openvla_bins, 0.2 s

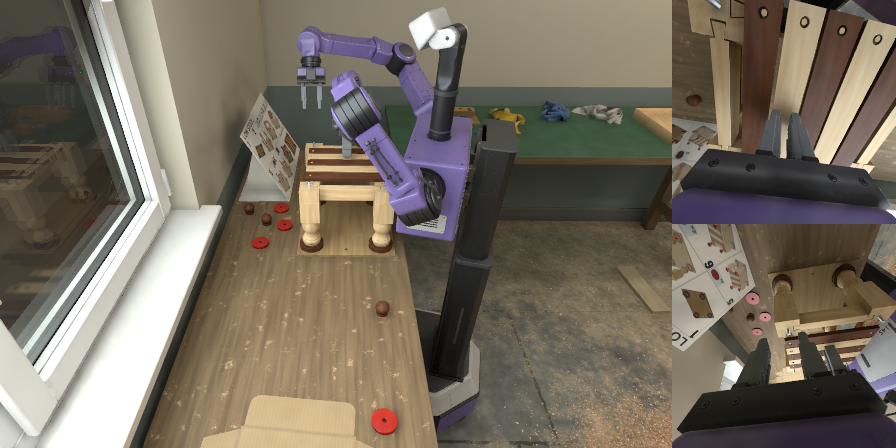R -82 -404 1478, 2 98 19, 100 -2 2, 40. L 35 -232 1380, 0 81 59, -2 59 -81, 14. Base. Camera 897, 0 -80 -60

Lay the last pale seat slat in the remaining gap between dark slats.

128 128 128 128 128 128 109 128 131 130 128 128 128 38 128 128 128
